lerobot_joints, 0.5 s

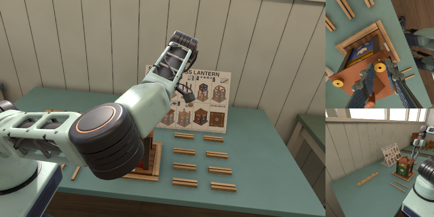R joints 119 73 103 102 -54 98 -87, 241 -348 225, 6 27 -96, -97 23 0, 25. Torso joints 358. Base. Camera -375 -400 657, 86 2 -51, 7 -99 8
{"j1.pos": 118.7, "j2.pos": 72.5, "j3.pos": 103.5, "j4.pos": 102.2, "j5.pos": -53.6, "j6.pos": 98.5, "j7.pos": -86.9, "grip.pos": 18, "t1.pos": 357.6, "forward.pos": 0.0, "left.pos": 0.0, "turn_left.pos": 0.0}

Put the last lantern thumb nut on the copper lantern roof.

{"j1.pos": 118.9, "j2.pos": 73.1, "j3.pos": 102.6, "j4.pos": 102.8, "j5.pos": -54.4, "j6.pos": 97.6, "j7.pos": -87.0, "grip.pos": 0, "t1.pos": 357.6, "forward.pos": 0.0, "left.pos": 0.0, "turn_left.pos": 0.0}
